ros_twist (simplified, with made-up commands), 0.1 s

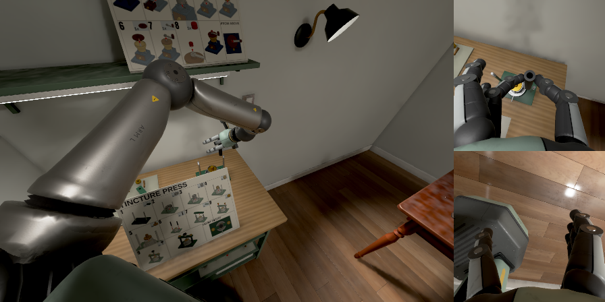R 66 -351 461, 9 -12 -99, -43 -90 7, 126, tips 0 -75 145, 23 74 147, 0 74 147, -23 74 147. L 690 270 1127, 43 62 -66, 82 -57 0, 14, tips 0 17 145, 23 -78 145, 0 -15 147, -23 -78 145. Base. Head 20 41. Camera 133 29 1584, 71 26 -65, 35 -94 0

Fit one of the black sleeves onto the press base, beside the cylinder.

right_twist: {linear: {x: 0.000, y: 0.000, z: 0.000}, angular: {x: 0.00, y: 0.00, z: 0.00}}
right_gripper: {position: 0.126}
right_thumb: {thumb_x: 0.000, thumb_y: 0.000, thumb_z: 0.000}
right_index: {index_x: 0.000, index_y: 0.000, index_z: 0.000}
right_middle: {middle_x: 0.000, middle_y: 0.000, middle_z: 0.000}
right_ring: {ring_x: 0.000, ring_y: 0.000, ring_z: 0.000}
left_twist: {linear: {x: 0.012, y: -0.005, z: -0.011}, angular: {x: 0.00, y: 0.00, z: 0.00}}
left_gripper: {position: 0.000}
left_thumb: {thumb_x: 0.000, thumb_y: 0.000, thumb_z: 0.000}
left_index: {index_x: 0.000, index_y: 0.000, index_z: 0.000}
left_middle: {middle_x: 0.000, middle_y: 0.000, middle_z: 0.000}
left_ring: {ring_x: 0.000, ring_y: 0.000, ring_z: 0.000}
cmd_vel: {linear: {x: 0.000, y: 0.000}, angular: {z: 0.00}}
head: {pan: 0.00, tilt: 0.00}
